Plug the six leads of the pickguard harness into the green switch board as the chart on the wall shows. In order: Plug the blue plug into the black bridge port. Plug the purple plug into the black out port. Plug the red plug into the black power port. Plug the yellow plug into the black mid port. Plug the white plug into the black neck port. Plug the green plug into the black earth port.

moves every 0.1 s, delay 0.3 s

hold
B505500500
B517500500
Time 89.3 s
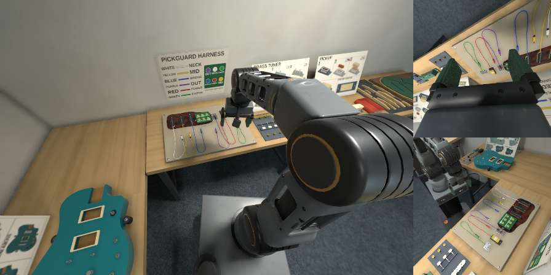C552 R527609355500600501400500504094e539537273

B528500500
B530500500
B520500500
hold
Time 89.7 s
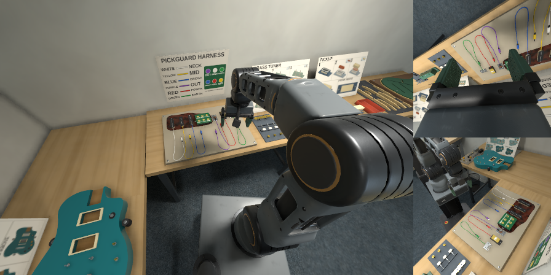C552 R527608355500600501400500504094e539537272

hold
hold
hold
hold
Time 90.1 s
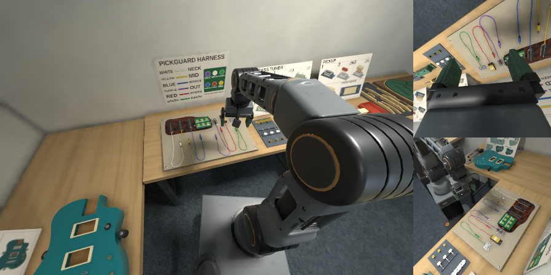C552 R527609355500600501400500504094e539537274

R500503499e500504500
R500510500e500510500
R500516500e500517500
R500521500e500521500
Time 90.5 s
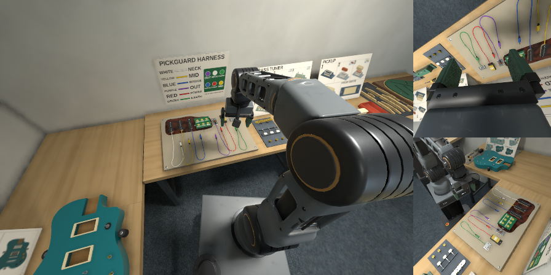C552 R527609355500600501400500504094e539537274

R500526500e500522501
R500527500e500522502
R500524500e500521501
R500521500e500521500
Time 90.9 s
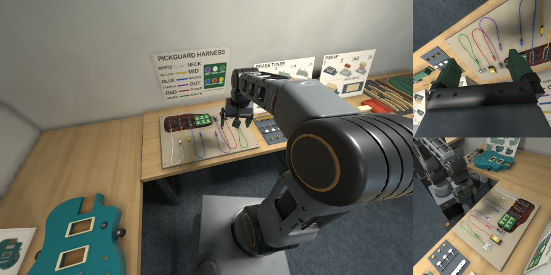C552 R527609355500600501400500504094e539536274

R500521500e500521500
R500521500e500521500
R500519500e500521500
R500520500e500521500
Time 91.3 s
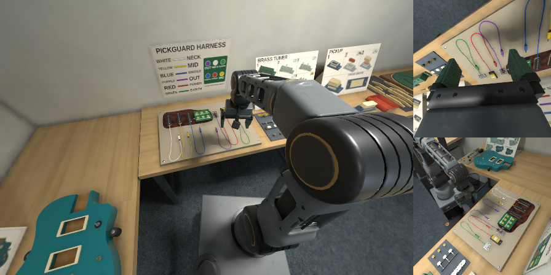C552 R527611355500600501400500504094e539536274

R500520500e500521500
R500521500e500521500
R500520500e500521500
R500521500e500521500
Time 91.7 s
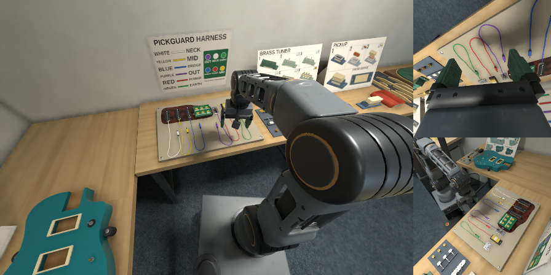C552 R527610355500600501400500504094e539536274

R500520500e500521500
R500517500e500521499
R500510500e500517498
R501504500
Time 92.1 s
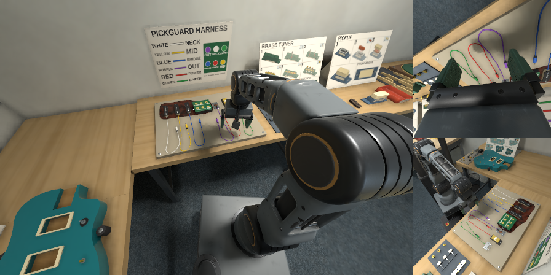C552 R527610355500600501400500504094e539536274

hold
hold
hold
hold
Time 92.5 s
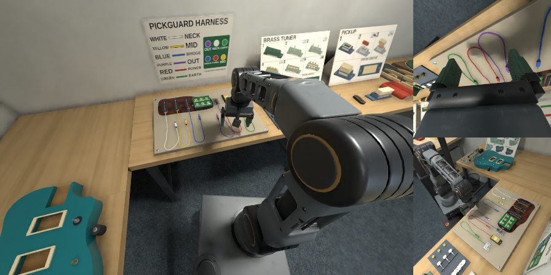C552 R527608355500600501400500504094e539537273

R498495502504494496460
R497490504508487492460
R495489505511479486460
R494491507512472482500
R491491509513467478460
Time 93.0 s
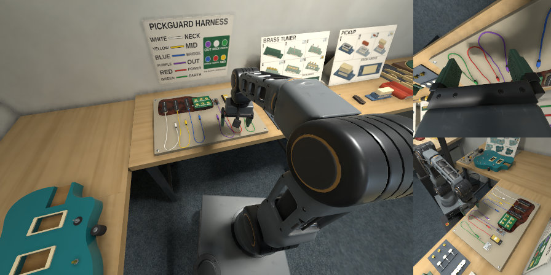C552 R527608355502600503400502501094e539537273

R490492510513464476500
R489494510512463475500
R489494510510463474500
R487495510509463474500
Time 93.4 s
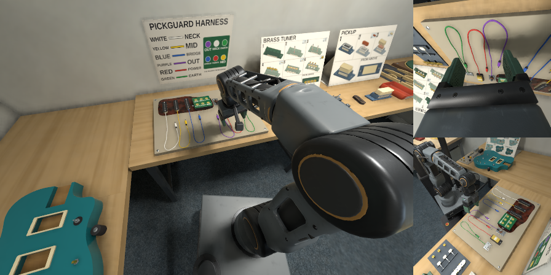C552 R525603358522594525411529466072e539537267

R486496511509463473500
R485496511509463473500
R485496510508464472500
R484497510507465472500
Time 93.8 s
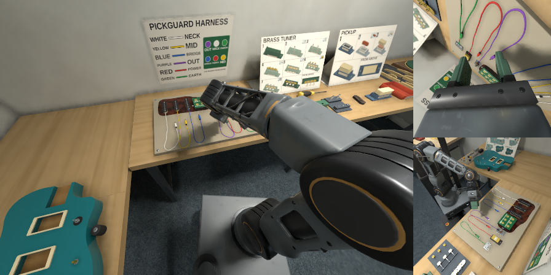C552 R519601362533577554457564436050e540537264

R482498510506465471500
R481499510505465470500
R481501510505466469500
R480502510505466469500
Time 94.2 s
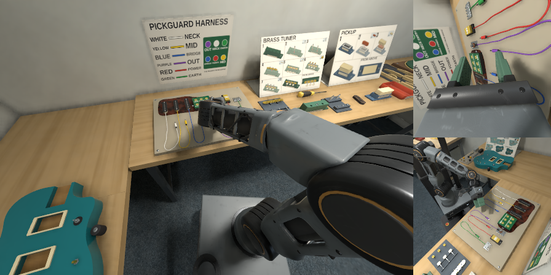C552 R513599367525557578522576438050e541537262

R479503510504466468500
R478506510503467468500
R477508511503469469500
R478511512502473472500
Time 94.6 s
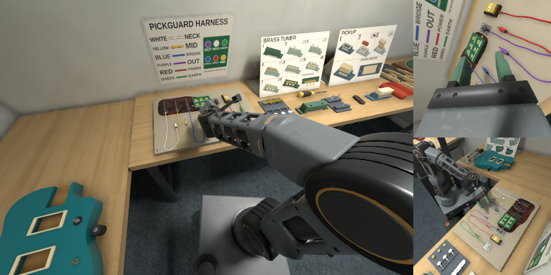C552 R504599371505543590578555470050e540537263

R480514511501478477500
R484517510499486486500
R489517507498494494500
R494512505498498498500
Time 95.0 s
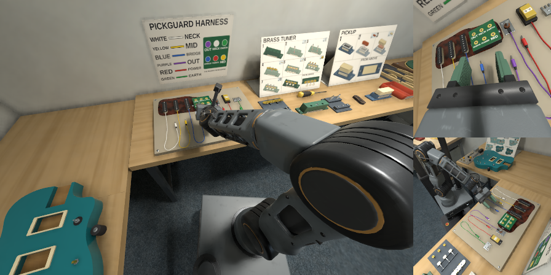C552 R494603375483542589598514512050e537537268

R498508503
R500503501499500500500
R500502500
R500500500
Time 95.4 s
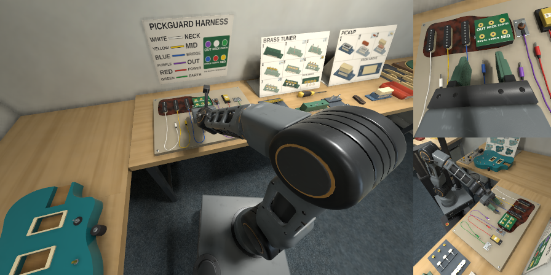C552 R489610379478547585597500525050e534538275

hold
hold
R500502499500501500465
R499505499500502500500
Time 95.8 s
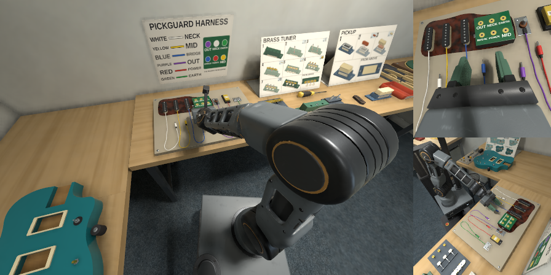C552 R489611379478548585597500525050e533538276

R498508499
R498509498500502500500
R499510498
R499510499
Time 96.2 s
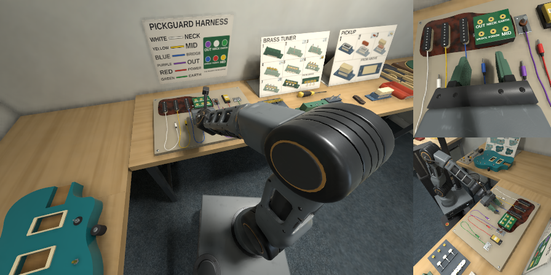C552 R489612379480548585597500523050e533538277

R500510500
R500508500
R500506500
R500505500
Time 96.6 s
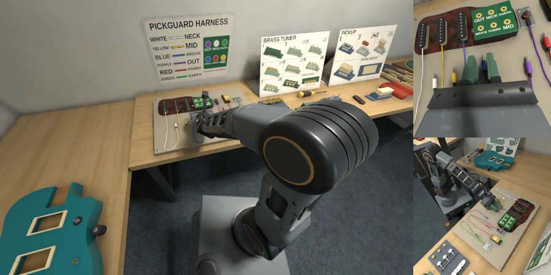C552 R488616378481548586598500522016e531539279

R500503500
R500502500
hold
hold
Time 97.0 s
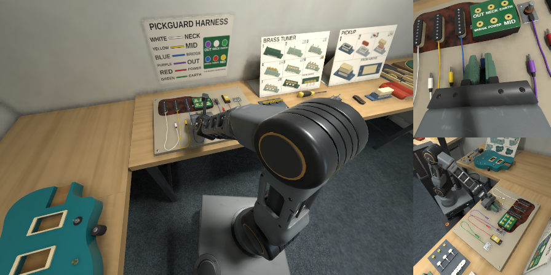C552 R488619378481548586598500522015e530539281

R500500500500501500485
hold
R500500500500500500500
hold
hold
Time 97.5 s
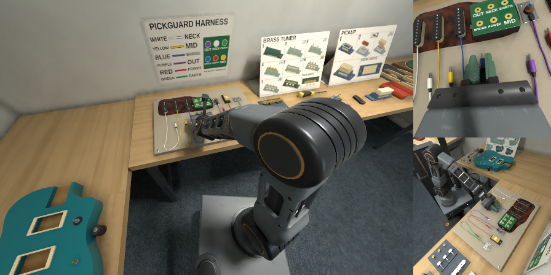C552 R488619378481548586598500521015e530539281

hold
R500494500501500501500
R500487502503501502500
R500477505504504506500
R500472508503508512500
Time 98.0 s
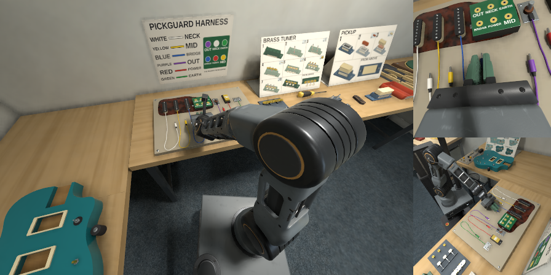C552 R488619378481548586598500521008e530539281

R500473509500516521500
R501479510497524529500
R500486510495528533500
R501490509493528534500
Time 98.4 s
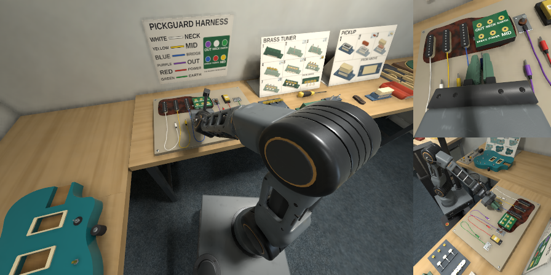C552 R488611380482542589598509516008e532539278

R501493508492528534500
R501494507492528534500
R500496506492528533500
R500497506491527533500
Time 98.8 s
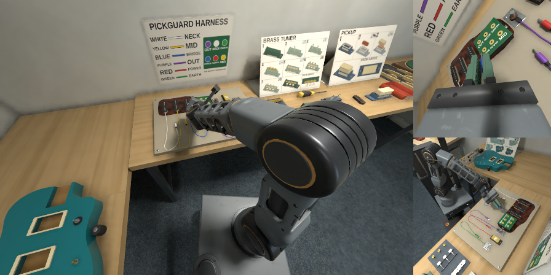C552 R489604384496544590583552478008e530539278

R499498506490527534500
R499499506490528534500
R499500506489527533500
R499500506488527533500
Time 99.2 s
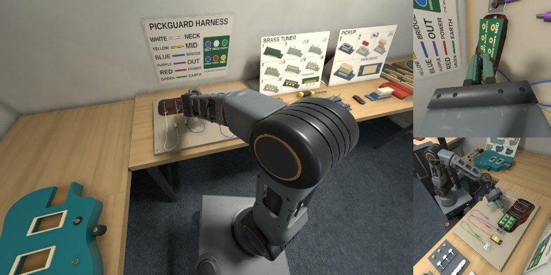C552 R489602387507556583533577446008e528540281

R498501506488527534500
R497502506487527534500
R497503507486526533500
R496503508486525532500
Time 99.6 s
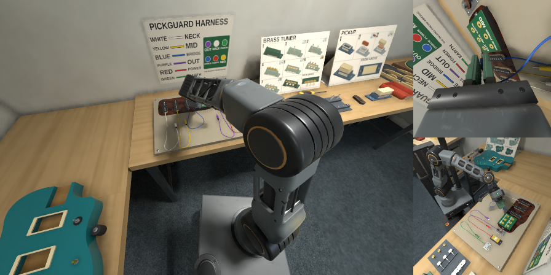C552 R488601390506572569470568432008e527541285

R496505508486522529500
R496507508488518524500
R497511509491511514500
R498514508495505506500
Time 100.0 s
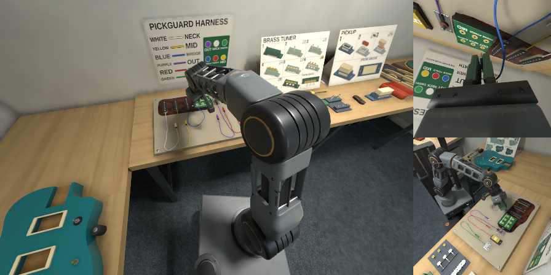C552 R487603392491584554422527444008e527543291

R499513506
R500508502499501500500
R500504501
hold
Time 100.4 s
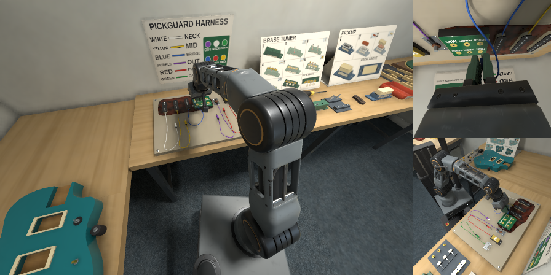C552 R486607396480587544409501458008e527546297

hold
hold
hold
R501502499
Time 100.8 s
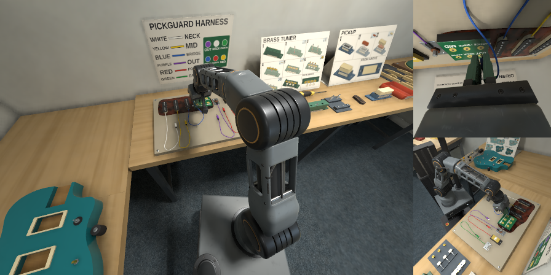C552 R486609397480588544409500459008e526547299

R502504499
R501505500
R501504500
R500505500
R500505500
R500506500
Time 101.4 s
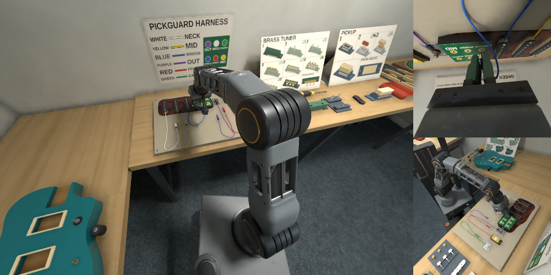C552 R486611397480588544409500459008e526547299

R500506500
R501506500
R501505500
hold
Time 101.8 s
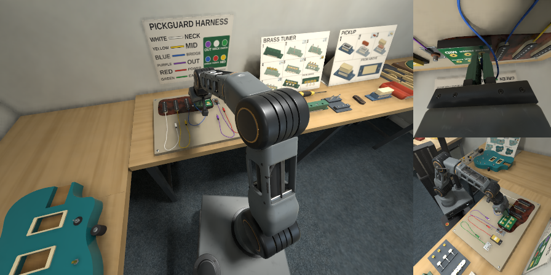C552 R486613397480588544409500459008e526547299

R501503500
hold
hold
R500506500
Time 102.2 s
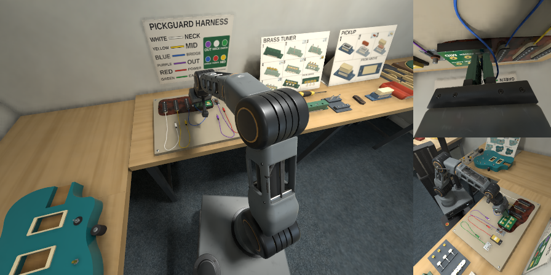C552 R486614397480587544409500459008e526547299

R500510500
R501513500
R501515500
R500514500
R500513499
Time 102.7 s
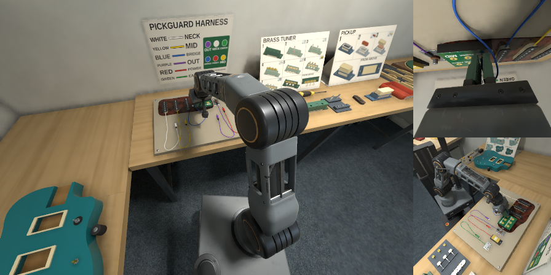C552 R486615397480587545409500459008e526547300

hold
hold
R500507500
R500502500496500499510
